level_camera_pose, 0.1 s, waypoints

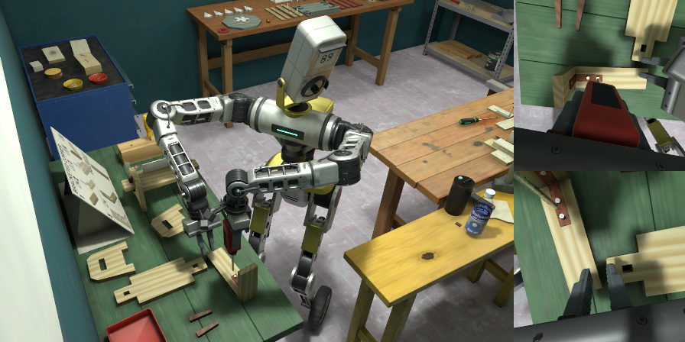R -144 1082 950, 16 95 -27, -86 0 -51, 20. L -59 961 882, -8 100 -3, -39 -1 92, 42. Base. Camera 1988, 1 63 78, 100 -1 0
R464770487516595473414500449020 L485740470492600497461499592042 B500500500

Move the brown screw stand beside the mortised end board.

R464763487516595473414500449060 L485733470492600497461500592032
